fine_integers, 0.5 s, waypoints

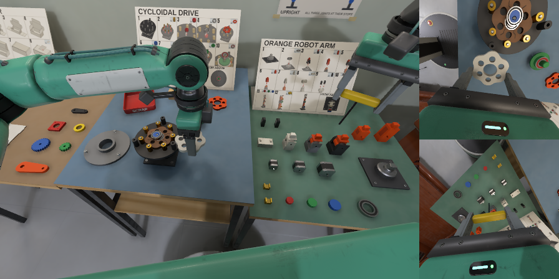R 408 -377 237, 1 1 -100, 67 74 1, 71. L 448 -15 117, 0 1 -100, 97 -24 0, 75. Base. Camera 130 -13 493, 63 -9 -77, -14 -99 0
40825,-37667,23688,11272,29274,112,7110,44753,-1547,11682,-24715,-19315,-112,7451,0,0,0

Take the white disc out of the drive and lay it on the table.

40828,-37644,23715,11271,29273,114,6111,41950,-6628,5208,-24739,-19329,-50,6462,0,5,4
